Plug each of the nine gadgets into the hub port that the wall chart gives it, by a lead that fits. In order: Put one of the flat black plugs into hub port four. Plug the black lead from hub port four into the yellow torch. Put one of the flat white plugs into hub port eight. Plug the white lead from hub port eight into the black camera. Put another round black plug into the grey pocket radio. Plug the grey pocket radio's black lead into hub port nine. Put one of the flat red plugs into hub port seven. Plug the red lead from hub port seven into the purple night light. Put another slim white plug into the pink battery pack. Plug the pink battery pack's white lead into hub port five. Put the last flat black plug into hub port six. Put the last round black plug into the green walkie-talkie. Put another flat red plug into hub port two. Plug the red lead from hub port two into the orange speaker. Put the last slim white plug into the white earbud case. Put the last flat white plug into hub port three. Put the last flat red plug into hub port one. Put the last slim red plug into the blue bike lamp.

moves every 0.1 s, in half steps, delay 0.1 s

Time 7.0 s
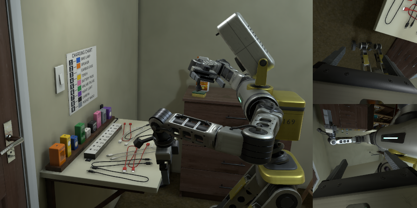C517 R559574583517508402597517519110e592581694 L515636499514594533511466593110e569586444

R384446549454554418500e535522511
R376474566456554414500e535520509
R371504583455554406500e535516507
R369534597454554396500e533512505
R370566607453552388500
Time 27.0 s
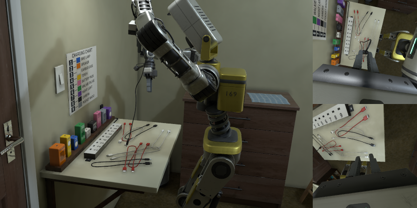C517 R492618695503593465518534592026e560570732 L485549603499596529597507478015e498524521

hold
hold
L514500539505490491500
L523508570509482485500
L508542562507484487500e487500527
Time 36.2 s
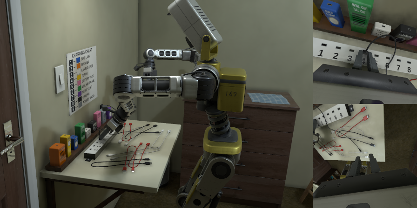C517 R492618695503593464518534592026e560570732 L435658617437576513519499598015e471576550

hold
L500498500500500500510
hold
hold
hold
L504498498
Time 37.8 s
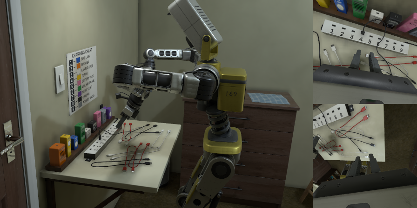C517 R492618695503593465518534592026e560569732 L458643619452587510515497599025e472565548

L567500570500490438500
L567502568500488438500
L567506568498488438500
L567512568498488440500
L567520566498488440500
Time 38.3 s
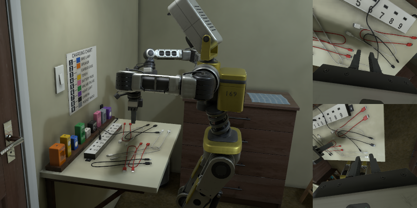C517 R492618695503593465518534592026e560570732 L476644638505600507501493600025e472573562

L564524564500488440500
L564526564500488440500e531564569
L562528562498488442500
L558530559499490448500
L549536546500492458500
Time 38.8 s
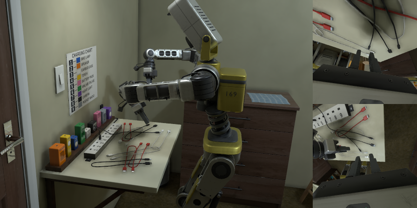C517 R492618695503593465518534592026e560570732 L493650655556583509488498599025e480590580

L535544529500494474500
L522546516499496488500
L513536507
L506522501
hold
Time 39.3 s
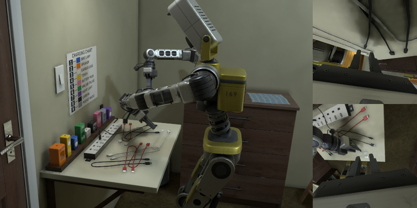C517 R492618695503593465518534592026e560570732 L501660661569572511484501599025e491600591

hold
hold
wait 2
L504504500502500500497
L508506501
L514512503500498500500
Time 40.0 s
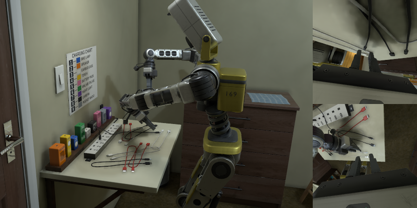C517 R492618695503593464518534592026e560570732 L501661661569572511484500599022e491601591

L518516502500498500496
L518520500
L514520501
L508516501
L504510502
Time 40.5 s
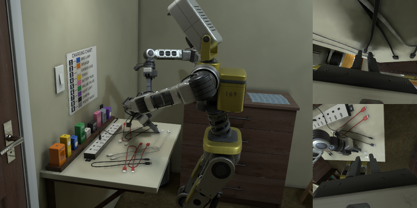C517 R492618695503593465518534592026e560570732 L505665661569572512483500599018e491604590

hold
hold
L500500500500500500482
hold
hold
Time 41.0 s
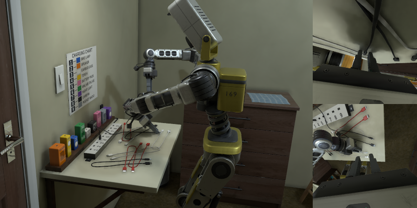C517 R492618695503593465518534592026e560570732 L505666661569572512483500599009e492605590

hold
hold
hold
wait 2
L500490500
L498478498500500502500
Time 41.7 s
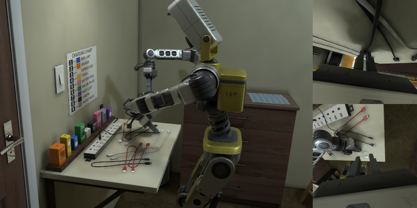C517 R492618695503593465518534592026e560570732 L506666661569572512483500599008e492605590

L487462487501500506500e467474473
L471454473499502512500
L451452452500504522500
L436454440501506530500
L427452433501506532500
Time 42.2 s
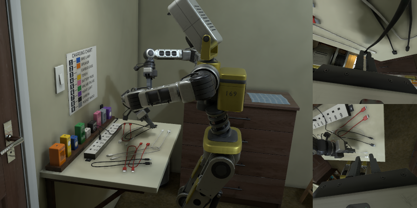C517 R492618695503593464518534592026e560569732 L498656654559580511485497599008e483597581

L427454431499506532500
L425456429499506534500e467438431
L425456429499508534500e474434436
L425458429499508534500
L425462429499506534500
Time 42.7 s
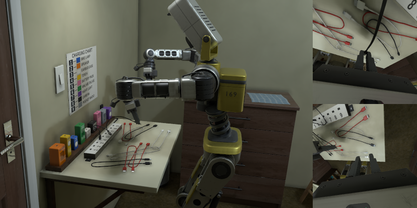C517 R492619695503593464518534592026e560570732 L478644635531595509493493599008e473582562

L423468427499506534500
L423474425499506534500
L421478425499506534500
L421478425499506534500e507466431
L421478425499506534500
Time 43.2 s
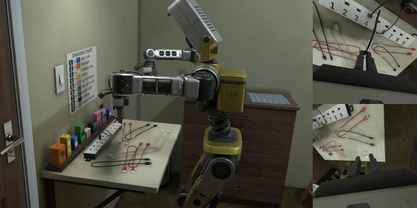C517 R492618695503593464518534592026e560570732 L457636615501600508500492600008e472571543

L421478427501506534500
L421478425501506534500
L421478425499506534500
L421478425499506536500e524490435
L421478425499506536500e526488439
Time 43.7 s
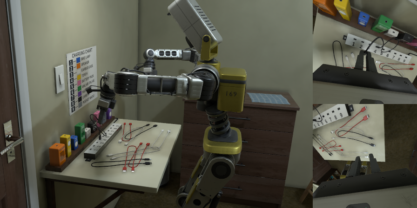C517 R492618695503593464518534592026e560570732 L436630595470595509509493599008e476566525

L423476425501506534500
L423478427501506534500
L424486437499506534500
L425494453499506534500
L431506476501506532500
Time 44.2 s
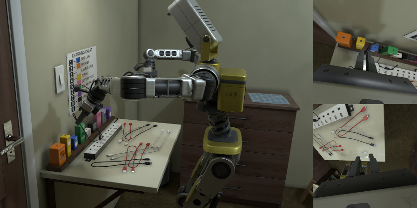C517 R492618695503593464518534592026e560570732 L415625577442581512516497599008e483566510

L441518496501504530500
L460532504500502522500e489522515
L476536506501502514500
L490530503
L498522502
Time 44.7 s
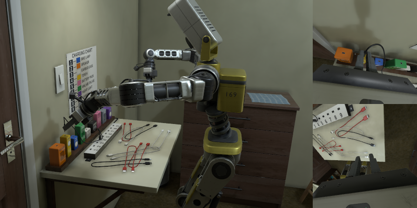C517 R492619695503593464518534592026e560570732 L404631576428568515520500598008e482572511

L500510500
L500504500
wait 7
L500502502
L500506502498500500500
L500510502
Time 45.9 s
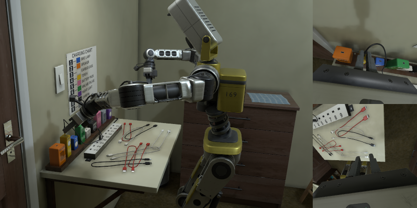C517 R492618695503593465518534592026e560570732 L404634576428568515520500598008e482574511

L500512500
L502516500
L502522500
L504526500
L506530499
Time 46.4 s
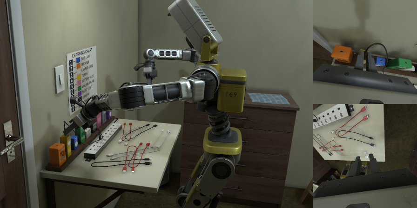C517 R492618695503593465518534592026e560570732 L404636576427567514520501598008e482576512

L506532497
L506532497
L506526499
L506524499
L502514500
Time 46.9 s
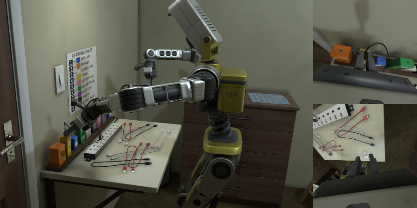C517 R493618695503593464518534592026e560570732 L404637576426565514520501598008e482577511

L500502500
L500500500
hold
hold
R505506493504492498500 L500500500500502500510
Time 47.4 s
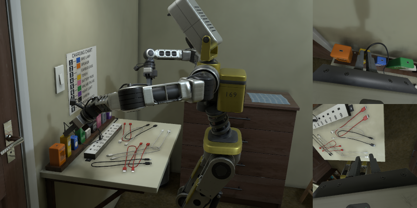C517 R492618695503593464518534592026e560570732 L404637576428568514520501598008e481576512

R512514483509480493500
R521526470517466488500 L506494497500500500500
R528536461523454486503 L512488497
R534542457525446484500e434490484 L526476496
R536542454526444481500 L537466492
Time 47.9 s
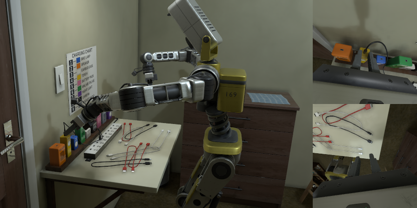C517 R497625688520596481494521598029e553570731 L406636576428568514520501598018e482576511

R536542452529444483500 L551458489
R536544452529444483500 L561456486500500498500e528474461
R536542454526444481500 L570458477501502490500
R536542454526444481500 L575464469502502478505
R536542452526444481500 L578476456505504463500
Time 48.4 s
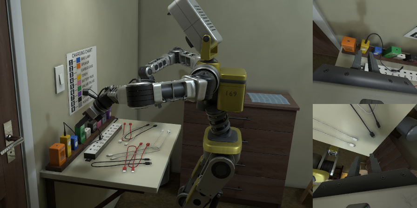C517 R507636676535591520447502584029e532569723 L422625571431571515521499598018e489570501

R534542453526444481500 L579484446507508451500
R534542453526444481500 L581488442509510445500
R534544453527444483500 L583488442508510441500
R534544457525446484500e420516379 L583490442508510441500
R531546463523452486500e432506372 L581490442508510441503
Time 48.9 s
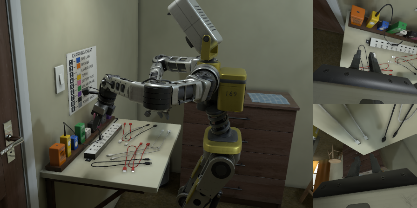C517 R516648664528576559411497546029e507578701 L443620557470592524524483596023e503567488

R522550480517466490500e456512400 L579490444509508443500e530502481
R516552495509480493500e481526444 L573490449507508447500
R506542503 L557490462506506461500
R503530506 L536494474504504474500
R502516504 L517496486503502486500
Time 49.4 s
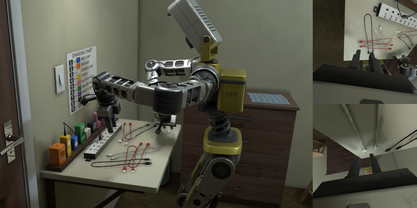C517 R521660660518567572403500525029e497582679 L461618545512594531519467592026e511568484

hold
hold
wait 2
R500502504
R501506510500498500496
R502512518
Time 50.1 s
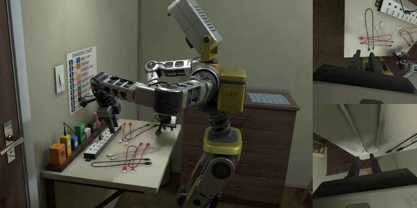C517 R521661661518567572403500525029e498583680 L462618543517593532518465592026e511568483

R504516522
R504518520
R504518516
R501514510
R501510506
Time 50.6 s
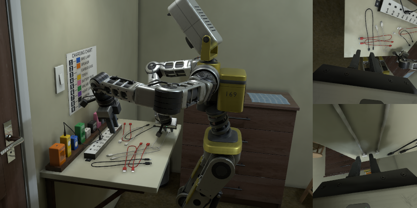C517 R522665666518567572403500524025e499585682 L462618544517593532518465592026e511568483

hold
hold
R500502500500500500475
hold
R498502500
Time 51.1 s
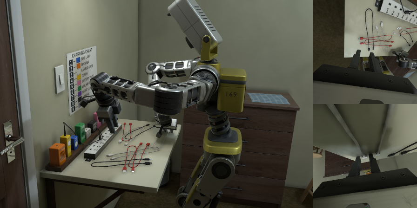C517 R522666667518567572403500524015e499586683 L462618543517593532518465592026e511568483

hold
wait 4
R498492500
R498478500498500500500
R498448498492502503500
R497420494487506507500
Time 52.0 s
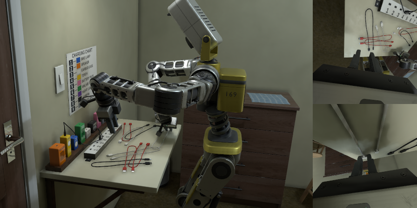C517 R522663667518568571403500524015e499584683 L462618544517593532518465592026e511568483

R497394490479508512500
R495378488471510513500
R495368486465512515500
R495364486465514517500e580398581
R495364486465514517500e593410573
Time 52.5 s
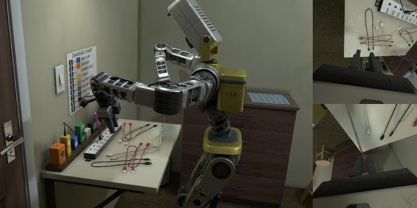C517 R520633664513585551406495533015e508561700 L462618544517593532518465592026e511568483

R495366484465514515500
R495366484465512515500
R495364484465512517500 L500500500
R495364486463514518500
R493364485463514516500e579478529
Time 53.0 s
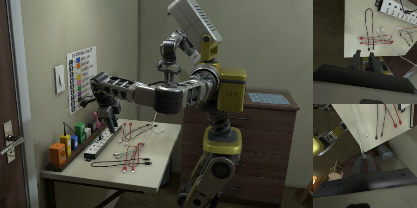C517 R519597660502598520411493546015e534544717 L462618544517593532518465592026e511568483

R488366483463512516500
R484366477463512518500
R471372471463514518500
R458382464465514515500e503474488
R450410463467510515500e495478484
